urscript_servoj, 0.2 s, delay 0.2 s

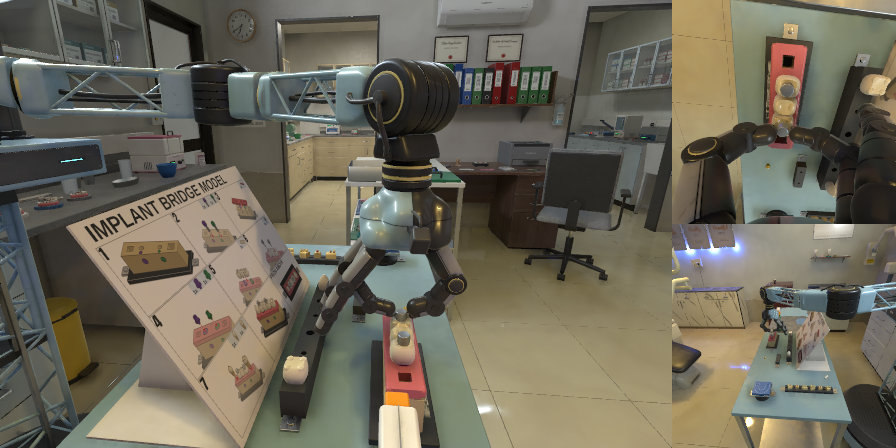R joints -30 92 -88 69 91 87 131, 897 -40 964, 0 0 -100, -99 -17 0, 14, tips 0 -21 157, 30 103 173, 0 17 159, -30 103 172. Torso joints 641. Camera 917 -480 1224, -23 93 -29, 97 23 -1
servoj([-0.5322, 1.6037, -1.5343, 1.2099, 1.5868, 1.5245, 2.2902])
rq_move(231)
set_thumb([0.000, -0.021, 0.157])
set_index([0.030, 0.103, 0.173])
set_middle([0.000, 0.017, 0.159])
set_ring([-0.030, 0.103, 0.172])
set_torso([0.641])

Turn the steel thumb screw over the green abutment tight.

servoj([-0.5304, 1.6146, -1.5433, 1.2057, 1.5984, 1.5274, 1.6755])
rq_move(226)
set_thumb([0.000, -0.021, 0.158])
set_index([0.030, 0.121, 0.161])
set_middle([0.000, 0.019, 0.160])
set_ring([-0.030, 0.120, 0.160])
set_torso([0.644])
